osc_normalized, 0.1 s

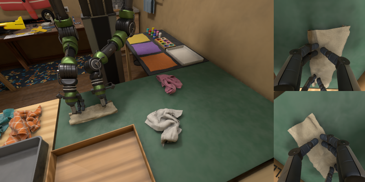R 461 -255 32, 0 0 -100, -94 34 0, 5, tips 0 -11 145, 12 10 147, -12 12 148. L 462 -116 32, 0 -1 -100, 100 0 0, 4, tips 0 11 146, 12 -10 147, -12 -10 146. Base. Camera 985 -63 600, -69 21 -70, 32 95 -4

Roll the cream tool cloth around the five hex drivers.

[-0.017, -0.003, 0.000, 0.000, 0.000, 0.000, 0.92, 0.000, 0.000, 0.000, 0.000, 0.000, 0.000, 0.000, 0.000, 0.000, -0.016, 0.001, -0.002, 0.000, 0.000, 0.000, 0.94, 0.000, 0.000, 0.000, 0.000, 0.000, 0.000, 0.000, 0.000, 0.000, 0.000, 0.000, 0.000]
